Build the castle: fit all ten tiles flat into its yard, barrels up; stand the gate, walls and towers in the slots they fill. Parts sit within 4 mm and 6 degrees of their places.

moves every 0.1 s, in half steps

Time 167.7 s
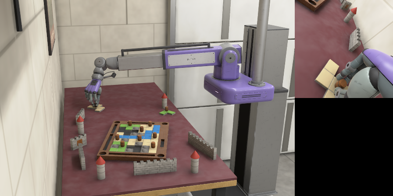C518 R433662713500600500465500406011t515532622i524558622m506559623r491532578l482533570e464610739

Rt503522491i498491497m499490495l502499496
Rt502520492m499489495r500499496l502499496
R502490500i498490497r500499496l502500496
R502480500r500499496l501499496
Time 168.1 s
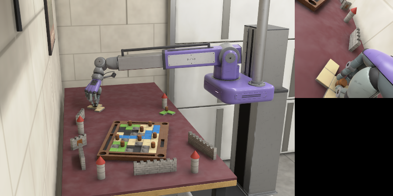C518 R433662713500600500465500406009t515535621i524558622m506559623r492530574l483531565e464610739

R502462500r500499496l501499496
R502444500r500499496l500499496
R502434500
R502434500t502516494i499493498m500491496r500499496l500500497
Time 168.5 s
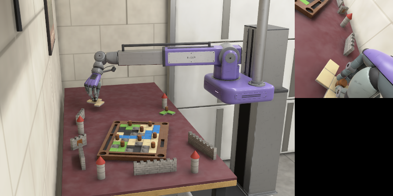C518 R433652713500600500465500406008t515534621i523557622m506559622r492529569l483530560e465601739

R502452500t501513495i499494498m500492497r500499496
R502474500r500500496l501501498
Rr500500496
hold
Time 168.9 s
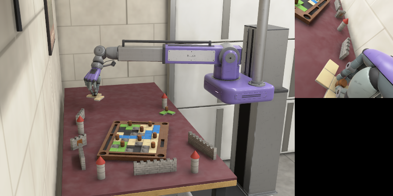C518 R433646713500600500465500406009t515534621i524557622m506559623r492529565l484531557e465596739

hold
B500502500
R501498502 B500508500
B500517500
B501526500
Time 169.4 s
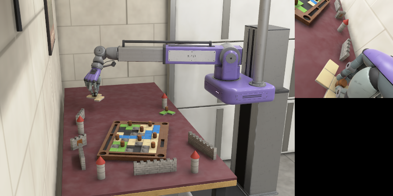C518 R434646710500600500465500406009t515534621i524557622m506559623r492529565l484531557e465596736

B501534500
B501542500
B501549500
B501556500
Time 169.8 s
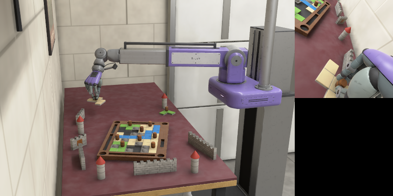C518 R437646693500600500465500406009t515534621i524557622m506559623r492529565l484531557e469596719

B502562499
B502565499
B502568500
B501570500
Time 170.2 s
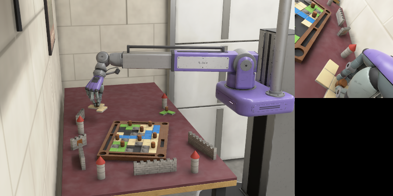C518 R442646669500600500465500406009t515534621i524557622m506559623r492529565l484531557e474596692

B501571500
B502571500
B502569500
B502566499
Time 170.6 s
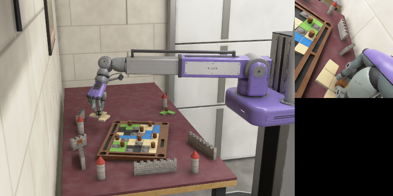C518 R449646636500600500465500406009t515534621i524557622m506559623r492529565l484531557e481596662

B501562499
B501556500
B501550500
B501543500
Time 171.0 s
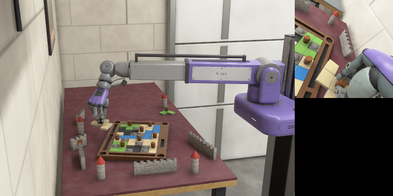C518 R454646612500600500465500406009t515534621i524557622m506559623r492529565l484531557e486596638

B501536500
B501528500
B500519500
B500509500
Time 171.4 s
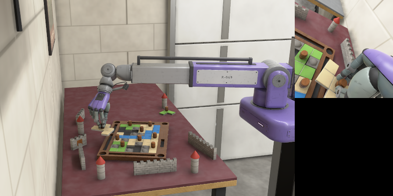C518 R457646599500600500465500406009t515534621i524557622m506559623r492529565l484531557e488596626

hold
hold
hold
hold
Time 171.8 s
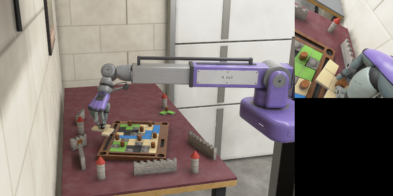C518 R457646599500600500465500406009t515534621i524557622m506559623r492529565l484531557e488596625

R503498503500506500500
R505496505500512500500
R507496506500520502500
R509496506500530502500
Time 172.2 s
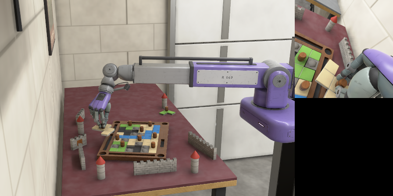C518 R457646600500600500460500408009t515534621i524557622m506559623r492529565l484531557e491596625

R512496509499542504500
R514496511499552504500
R517494514499556504500t501515495m500491496r500500498
R517494514499556504500t502517493i498492497m500490495
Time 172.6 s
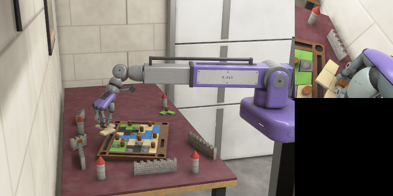C518 R459646601498600500434499425009t515534621i524557622m506559623r492529565l484531557e503596624

R519494517501558504500t502520492i498491497m499489494
R519496517501558504500m499489495
R521496515501556504500
R523496518501558502500
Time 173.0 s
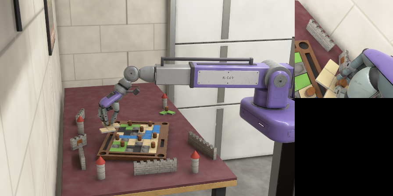C518 R463645605496600501408496461009t515534621i523557622m506559623r492528565l484531556e515596619

R523494518503558503500
R521494517503558503500
R521496517503558503500
R522498520503558503500
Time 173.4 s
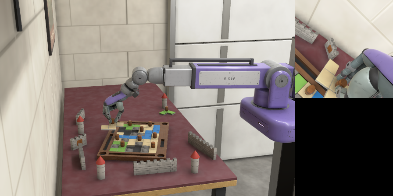C518 R467644609495600504400495501009t515534621i523557622m506559623r492528565l484531556e523596612

R522498520503558503500
R523498518504558501500
R520498519504558501500
R520500519504558501500
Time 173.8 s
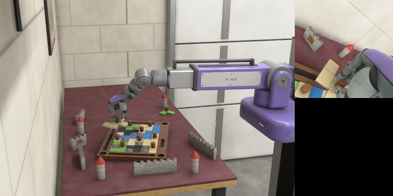C518 R471644613496600507409493540009t515534621i523557622m506559623r492528565l484531556e525596604

R520500519504558499500
R521500517504558499500
R520502519504558499500
R518504519504558499500
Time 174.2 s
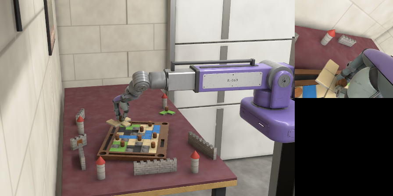C518 R475645616499599510432492573009t515534621i523557622m506559623r492528565l484531556e523597598

R519504517505558497500
R517504516505558497500
R517506516505560497500
R515508516505558497500
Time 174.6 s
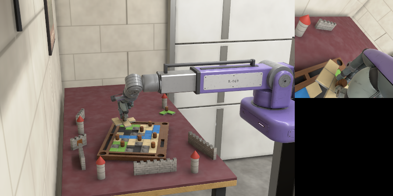C518 R478646619503599512462490592009t515534621i523557622m506559623r492528565l484531556e515598594

R513512513503558497500
R512514511503554497500
R510518509501544496500
R506524508501532496500
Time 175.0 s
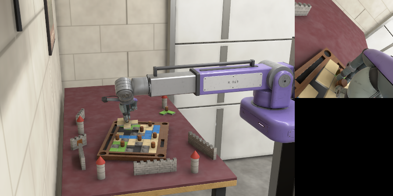C518 R481649622509599512502488599009t515534621i523557622m506559623r492528565l484531556e505601593

R505526505
R501522502500506498500
R502512500
hold
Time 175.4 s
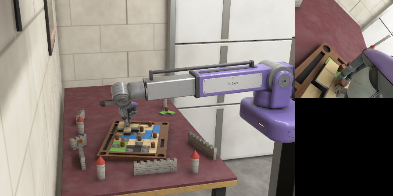C518 R482653622511599511509488599009t515534621i523557622m506559623r492528565l484531556e502605593

Rt501519493
R501498502
hold
hold
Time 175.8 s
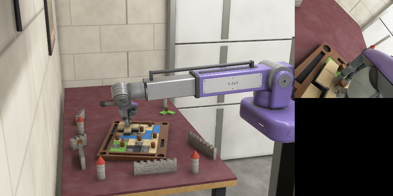C518 R482654622511599511509488599009t514534622i523557622m506559623r492528565l484531556e502606593

R500502500498502500500
R500508502498506500500
R500508502
R501506502
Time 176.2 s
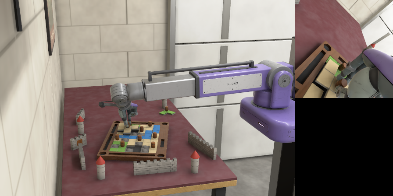C518 R481655622512599510512489599009t514534622i523557622m506559623r492528565l484531556e501607594

R498502500
R497502497
R497500497498500501500
R500500500495500503500
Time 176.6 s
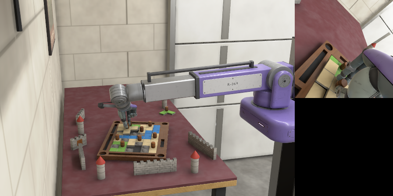C518 R481656622512599510512489599009t514534622i523557622m506559623r492528565l484531556e500607594

R501502502494500507500
R503506505491500510500
R505508505491500512500
R505510505491500512500
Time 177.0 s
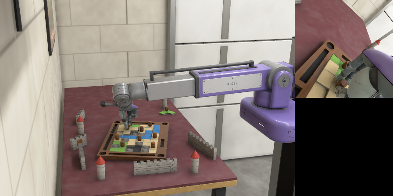C518 R481657622506600504513495599008t514534622i523557622m506559623r492528565l484531556e503607596

R505510503491500510500
R505510503494500507500
R503506503
hold
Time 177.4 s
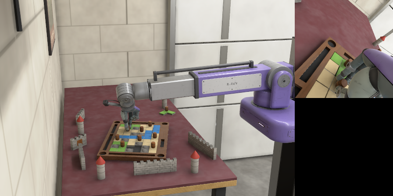C518 R482659623500600500513500599008t514534622i523557622m506559623r492528565l484531556e507607598

Rt503519492
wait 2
Rt501510497i499496499m500494498r500500499
Rt499500500i499500500m500501500r500500501l499500500
Rt500499500i500501500r499500500l499500500
R502498500r500500499l501500500
Rt500499500i500501500m500501500r500500499l501500500
Ri500502500
Rt500495499i500506500m500505499r500500501l500500501
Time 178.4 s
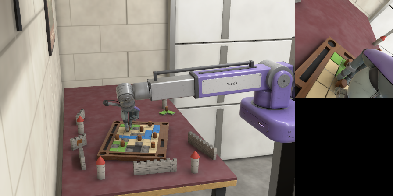C518 R482659622500600500513499599013t514532622i523559622m506562623r492528565l483531556e507607598

Rt501494499i501511500m500508499r499501505l500500506
Rt501495500r499501506l499500510
Ri500504500m500503501l499500506
Rr500502505l499501508
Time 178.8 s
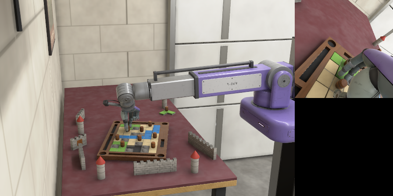C518 R482659622500600500513500599028t515526622i524569623m506569623r492529571l482531563e507607598

R501496502t500499500i499500500m500501500r500502505l500501506
R501486502i500501500r500501503l500501506
R501472502r500501503
R502460509500492500500l500501502
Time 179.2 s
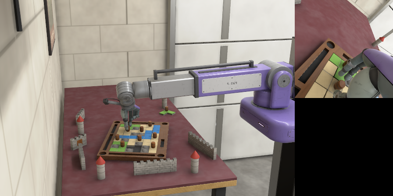C518 R482657623501600500513500599029t515526622i524569623m506570623r492531576l482532569e507605598

R499454520500482500500r500500502
R499460537500466500500
R500470553500454502500
R502478568500446502500
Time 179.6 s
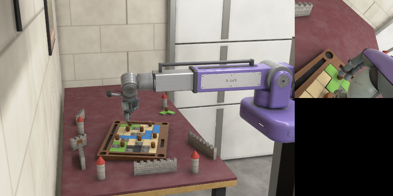C518 R481649629501600500491500600029t515526622i524569623m506570623r492531578l482532570e512599604

R504482577500444500500
R507484582500444500500
R510486587500442502500
R518488589501444502500
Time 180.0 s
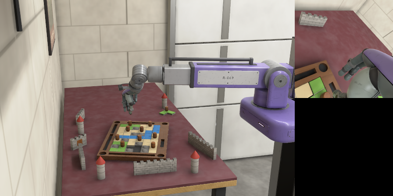C518 R482646645501600500453501588029t515526622i524569623m506570623r492531578l482532570e523596622

R526490588501444502500
R537492587500444502500
R547494587500444502500
R558496586500444502500
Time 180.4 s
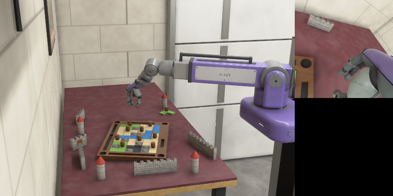C518 R489645663501600500423501563029t515526622i524569623m506570623r492531578l482532570e537595642

R565498579500444502500
R577500576500444500500
R583502573502444500500
R586504570500444500500
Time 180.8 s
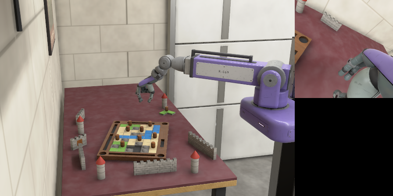C518 R504645678500600500404500529029t515526622i524569623m506570623r492531578l482532570e554595662

R587506566500444498500
R587508560500444498500
R585510551500444500500
R572514542500448500500
